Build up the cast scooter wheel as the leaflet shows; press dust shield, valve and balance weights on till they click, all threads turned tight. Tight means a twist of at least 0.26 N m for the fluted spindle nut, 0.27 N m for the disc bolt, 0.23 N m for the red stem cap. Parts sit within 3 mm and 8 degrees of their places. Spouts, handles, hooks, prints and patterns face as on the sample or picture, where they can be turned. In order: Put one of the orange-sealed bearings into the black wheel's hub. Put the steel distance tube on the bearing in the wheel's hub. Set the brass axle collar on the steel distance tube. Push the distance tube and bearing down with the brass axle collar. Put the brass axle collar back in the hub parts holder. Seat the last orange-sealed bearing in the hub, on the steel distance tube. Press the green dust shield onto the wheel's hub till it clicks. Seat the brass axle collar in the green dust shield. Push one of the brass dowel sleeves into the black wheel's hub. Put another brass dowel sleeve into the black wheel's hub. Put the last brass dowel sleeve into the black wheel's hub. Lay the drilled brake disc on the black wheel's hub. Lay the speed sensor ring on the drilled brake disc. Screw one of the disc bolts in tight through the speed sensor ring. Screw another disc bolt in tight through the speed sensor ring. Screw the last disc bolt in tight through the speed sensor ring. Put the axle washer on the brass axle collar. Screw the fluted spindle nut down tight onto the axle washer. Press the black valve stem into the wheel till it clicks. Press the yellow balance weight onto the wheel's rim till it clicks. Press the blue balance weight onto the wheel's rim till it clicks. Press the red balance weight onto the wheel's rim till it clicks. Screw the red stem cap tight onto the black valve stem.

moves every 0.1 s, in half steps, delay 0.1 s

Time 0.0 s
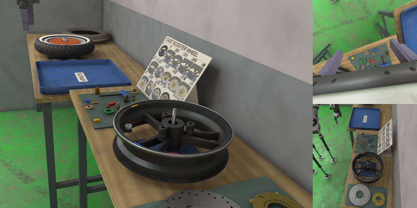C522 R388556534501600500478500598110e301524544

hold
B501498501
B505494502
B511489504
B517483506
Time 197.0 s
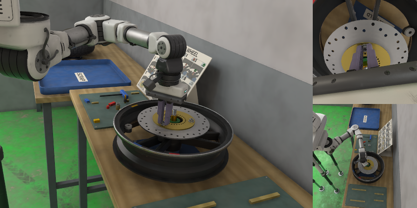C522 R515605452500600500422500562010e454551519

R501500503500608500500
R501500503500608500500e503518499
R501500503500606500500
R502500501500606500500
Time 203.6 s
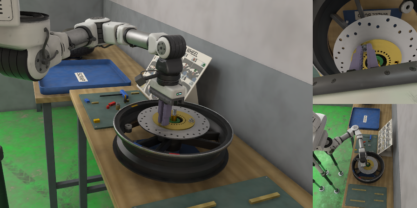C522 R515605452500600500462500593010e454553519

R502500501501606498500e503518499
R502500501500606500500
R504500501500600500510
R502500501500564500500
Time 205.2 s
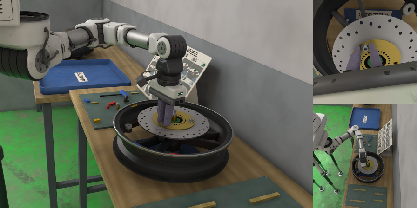C522 R515605452501600500425501567020e454551519

R500500500500394500500
R503500499500396500500e500490500
R502500501500396500500
R500500500500394500500
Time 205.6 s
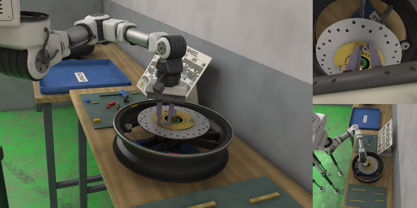C522 R516605452501600500400501494020e454548519

R500500500500394500500
R500500500498394499500e499490497
R502500501498394499500
R501500503500394500500
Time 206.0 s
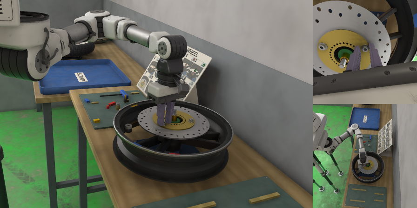C522 R516605452501600500435500424020e454546519

R501500503500394500500e498488499
R500500500500394500500
R500500500500396500500
R500500500500396500500
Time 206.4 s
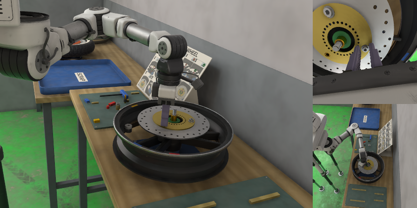C522 R516605452501600500509500400020e453542518

R499500502500394500500
R499500502500394500500e496486499
R498500499500394500500
R498500499500394500500
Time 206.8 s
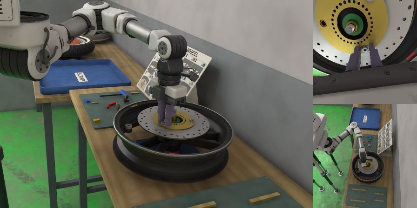C522 R516605453501600500578500437020e453538518

R499500502500402500479
R499500502500436500500
R500500500500474500500
hold
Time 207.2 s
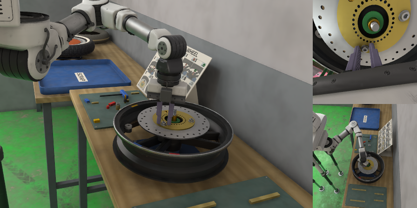C522 R515605453501600500600499491014e452534517

hold
hold
hold
R501500498500542500500
R503500499500586500500
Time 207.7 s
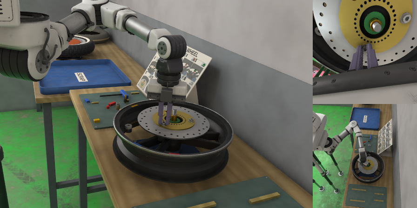C522 R515605453501600500598500479010e452535517

R503500499500602500500e504528506
R501500498500602500500
R501500498500602500500
R501500498500604500500
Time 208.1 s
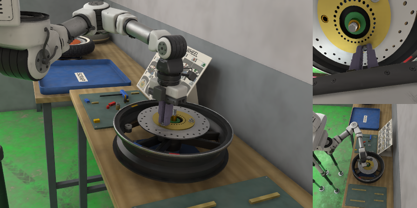C522 R516605453501600500556500417010e453540518

R501500498500604500500
R501500498500602500500
R500500500500602500500
R500500500500602500500
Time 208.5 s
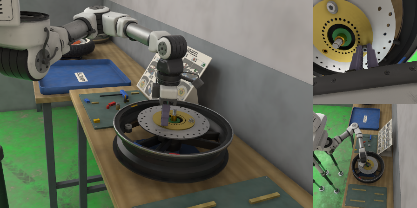C522 R516605452501600500482500402010e454544519

R500500500500602500500
R500500500500602500500e501520503
R500500500500602500500
R500500500500602500500
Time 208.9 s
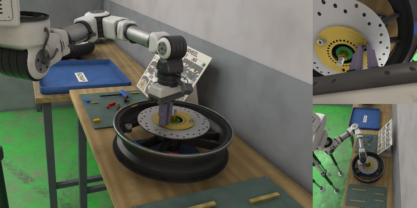C522 R516605452501600500418500442010e454547519

R499500502500602500500
R499500502500602500500
R499500502500602500500
R501502503501598498500
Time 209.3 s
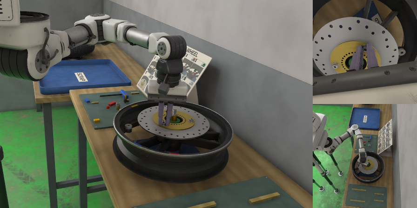C522 R515605452500600500401500516010e454550519

R501510503501576498500
R501518503500550500500
R501528503500538500500
R501536503502536501500
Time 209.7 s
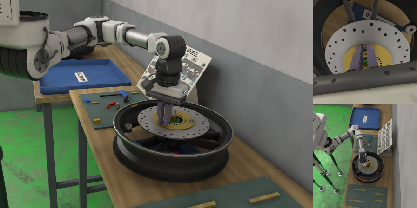C522 R515605452501600500418501557010e454551519

R503538503502532501500
R503538503499526502500
R504536501499524502500e499528502
R504536501499524502500e503526499
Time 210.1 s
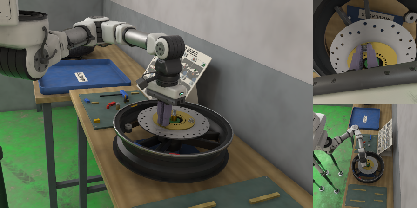C522 R515605452502600500432501573010e454552519

R504536501499518502500
R504536501499512502500
R504536501499510502500
R504536501499510502500
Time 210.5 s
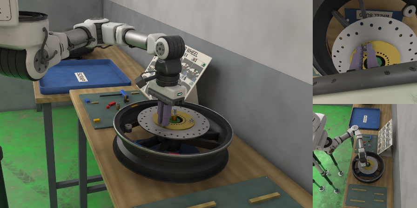C522 R515605452501600500439501580010e454553519

R504536501499510502500
R504536501499510502500
R504504501500496500500
R504504501500494500500
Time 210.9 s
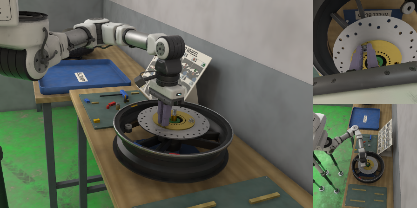C522 R515605452501600500442501581011e454553519

hold
hold
hold
R504504501500504500500
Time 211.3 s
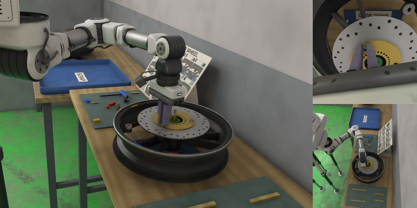C522 R515605452501600500441501581011e454553519

R504504501500508500510
hold
hold
hold
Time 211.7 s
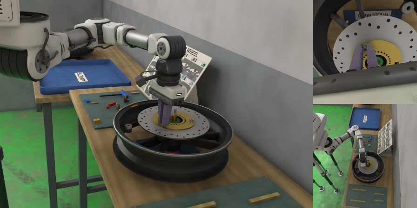C522 R515605452500600500444500583014e454553519

hold
hold
hold
hold
